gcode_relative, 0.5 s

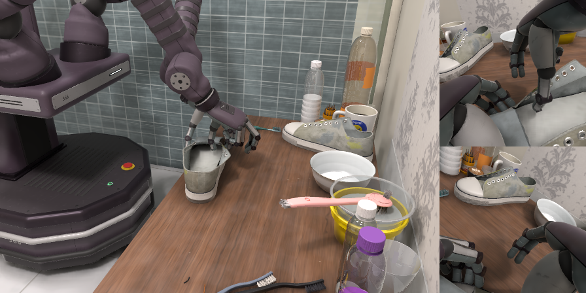R 643 -95 57, -3 17 -98, 97 23 1, 75, tips 15 -3 139, 23 87 141, 7 87 140, -9 32 71, -22 32 63. L 568 -68 33, 12 -49 -87, -97 -23 0, 96, tips 15 14 139, 21 -98 140, 4 -97 141, -13 -92 136, -28 -94 121. Camera 879 -965 521, -26 85 -46, 96 29 0

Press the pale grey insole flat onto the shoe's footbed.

T1 G91 G1 X2.9 Y1.0 Z-38.1 A0.0 B0.0 C0.0 S65.6
T2 G91 G1 X-0.2 Y0.2 Z0.4 A0.0 B0.0 C0.0 S81.3
